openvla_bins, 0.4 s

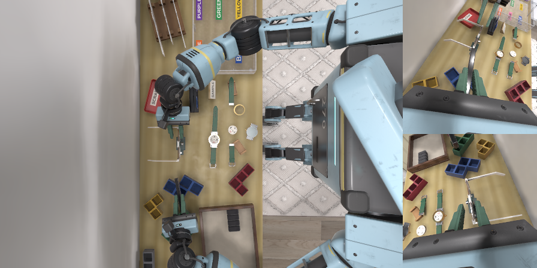R -93 3 866, 3 69 73, -100 0 5, 26. L -78 232 824, -9 -69 71, 98 -18 -4, 12. Base. Camera 1810, -4 -1 -100

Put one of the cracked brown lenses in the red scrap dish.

129 128 148 128 128 128 59 128 128 128 128 128 128 0 128 128 128
